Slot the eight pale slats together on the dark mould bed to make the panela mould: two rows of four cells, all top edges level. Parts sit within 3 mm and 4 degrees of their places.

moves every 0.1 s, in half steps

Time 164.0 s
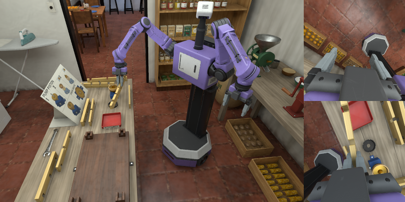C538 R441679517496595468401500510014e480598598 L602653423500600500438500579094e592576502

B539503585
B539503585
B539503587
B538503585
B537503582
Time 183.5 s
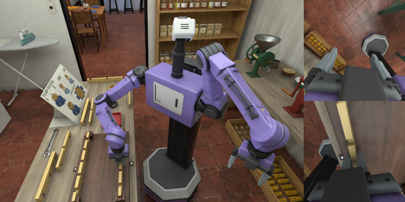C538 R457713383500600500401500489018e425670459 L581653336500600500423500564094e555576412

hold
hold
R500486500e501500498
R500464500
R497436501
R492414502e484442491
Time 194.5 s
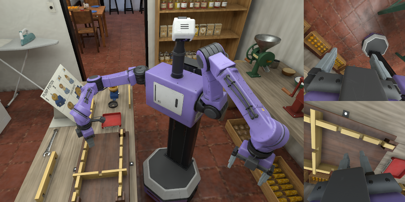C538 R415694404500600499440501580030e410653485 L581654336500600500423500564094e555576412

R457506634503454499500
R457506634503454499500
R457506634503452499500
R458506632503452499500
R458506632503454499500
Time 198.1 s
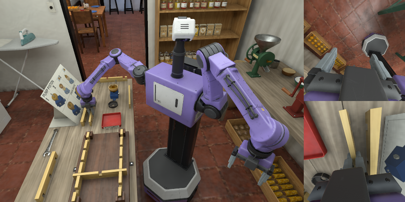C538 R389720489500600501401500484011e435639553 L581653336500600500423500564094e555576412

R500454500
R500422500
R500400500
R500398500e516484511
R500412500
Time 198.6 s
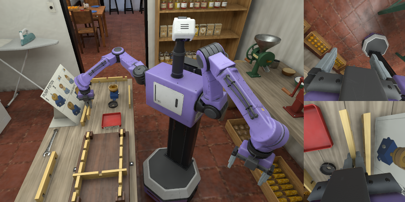C538 R389705489499600500401499485011e438637556 L581653336500600500423500564094e555576412

R500444500
hold
R500492500
hold
hold
R510496478500512500500
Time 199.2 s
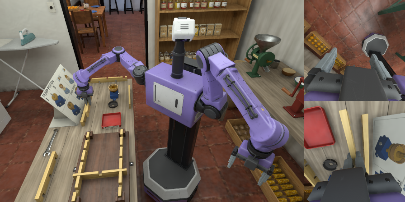C538 R389698489500600501401500484011e438636556 L581653336500600500423500564094e555576412

R520492452500528500500
R534490418500546500500
R544488396500558500500
R550488381500564500500
R553488376500568500500
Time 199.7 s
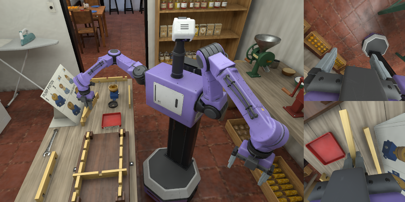C538 R394696475500600501401500511011e429639549 L581653336500600500423500564094e555576412

R551492375499570502500
R552496373497572501500
R552498373497572501500
R552500373498572499500
R554500374500570500500
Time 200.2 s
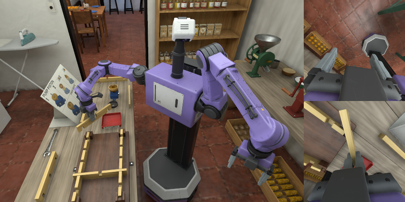C538 R406695445500600501423500563011e415650528 L581653336500600500423500564094e555576412

R554502374500570500500e464534377
R554504374499572502500e473526375
R553508376499572502500e483520374
R551510380497570501500e493514377
R546512388497564501500
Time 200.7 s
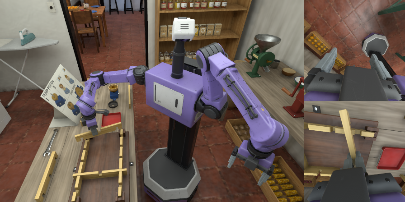C538 R417696419500600501464499593011e409655500 L581654336500600500423500564094e555576412

R538512407497550501500
R529508431497534501500
R517506461498518499500
R507502483
hold
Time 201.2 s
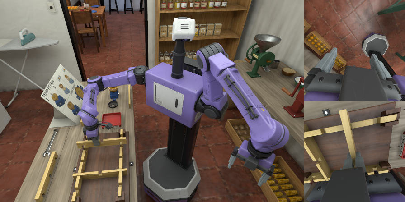C538 R423698405500600500488500599011e410655487 L581654336500600500423500564094e555576412

hold
hold
R497520501500502500500
R497540501e503526506
R497552501
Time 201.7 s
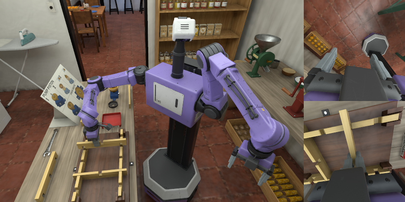C538 R423699405500600500489500599011e410656487 L581653336500600500423500564094e555576412

R497546501
R500538500
R500534500
R500536500
R500536500
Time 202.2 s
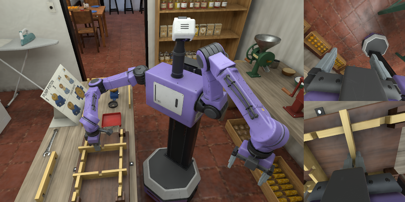C538 R423710405500600500489500599011e411661487 L581654336500600500423500564094e555576412

R500526500e503518502
hold
hold
hold
hold
R500502500500500500519
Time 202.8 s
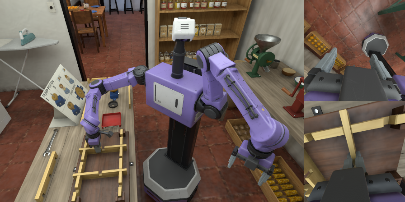C538 R422713405500600500489500599011e411663488 L581653336500600500423500564094e555576412

hold
hold
hold
R502486501
R502462501
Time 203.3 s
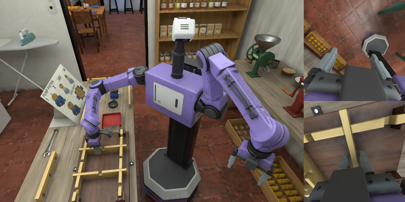C538 R422713405500600500489500599030e411663488 L581653336500600500423500564094e555576412

R498434508
R492414518e490458513
R483412543e488458537
R471426576e490466572
R459450606500500500505e494472602
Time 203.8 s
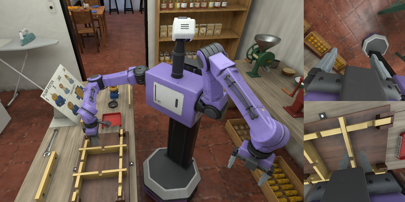C538 R420697411500600499489500599030e409655493 L581654336500600500423500564094e555576412

R453474625e502480623
R451490633503500499497
R450500635
R453502634
R454504635
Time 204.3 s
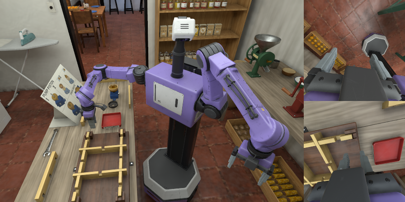C538 R410694438500600500489500599032e412650521 L581653336500600500423500564094e555576412

R456504636
R458504637
R459504635
R461504636
R463502635e589456591
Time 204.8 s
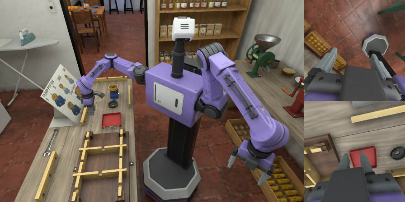C538 R402695466500600500489500599032e427642546 L581653336500600500423500564094e555576412

R465502636e592462581
R469502638
R470502637
R471502637
R474502637
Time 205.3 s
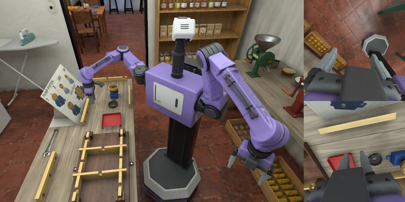C538 R395695493500600500489500599032e447635561 L581653336500600500423500564094e555576412

R476502638
R478504639
R479504640
R482504639
R484502640
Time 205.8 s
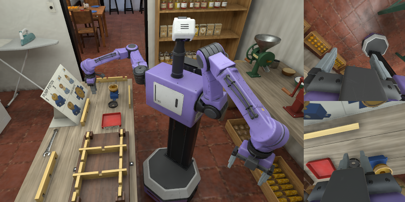C538 R390696525500600500489500599032e462636568 L581653336500600500423500564094e555576412

R487502639
R488502640e540522511
R491502639
R493504640
R494504638
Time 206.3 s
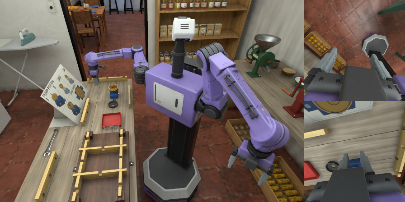C538 R388696555500600500489501599032e470640570 L581653336500600500423500564094e555576412

R495502639502500501500
R498502639e499522502
R500504640e496526500
R501508638e485526498
R501518633e476526494
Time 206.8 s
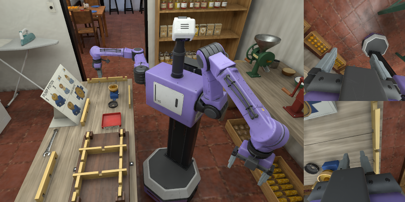C538 R388697582500600499489501599032e470644570 L581654336500600500423500564094e555576412

R500532624e470528492
R501544597
R500552562
R498544529
R497526510
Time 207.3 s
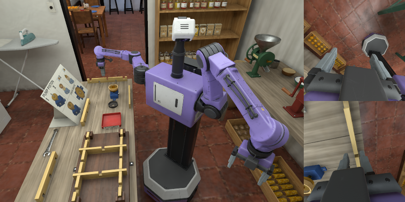C538 R389706604500600499489501599032e465649569 L581653336500600500423500564094e555576412

R497510501502498501500
hold
hold
hold
R500516500
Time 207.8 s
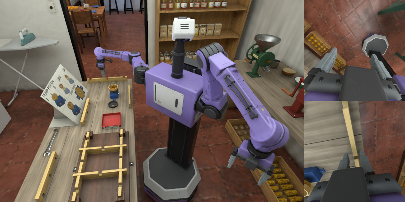C538 R388707604500600500489500599032e465650569 L581653336500600500423500564094e555576412

R498532499
R500548500
R498554499e496530495
R500552500
R501542498
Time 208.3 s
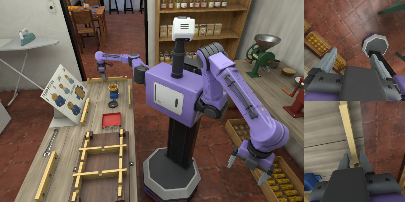C538 R388717604500600500489500599032e464654568 L581653336500600500423500564094e555576412

R500526500
hold
hold
R500500500500500500468
hold
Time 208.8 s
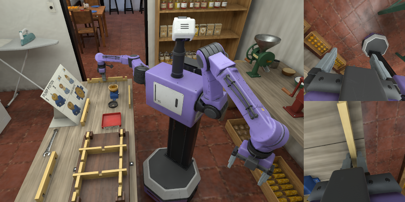C538 R388720604500600500489500599013e463656568 L581653336500600500423500564094e555576412

hold
hold
R500496500
R500478500
R500454500
R503422499
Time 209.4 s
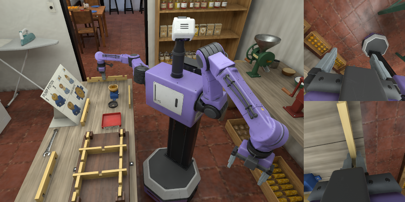C538 R388716604500600500489500599013e464654568 L581653336500600500423500564094e555576412

R503398499e506460506
R501396498e505460503
R501410498e499470502
R498444499e498480499
Re498488499
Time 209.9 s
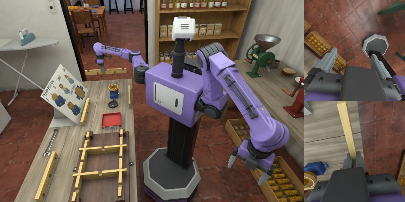C538 R389698604500600500489500599013e465647569 L581653336500600500423500564094e555576412

hold
R500498500
hold
R501494498
R500474496
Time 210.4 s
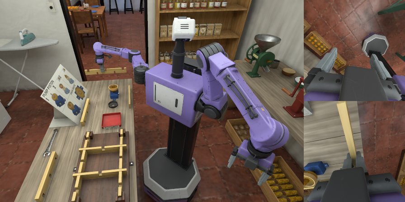C538 R388697604500600500489500599013e465646569 L581653336500600500423500564094e555576412

R502452485500498500500
R501438453500490500500
R501438416500482500500
R501450384500474500500e534478505
R501466368498472499500e523484504
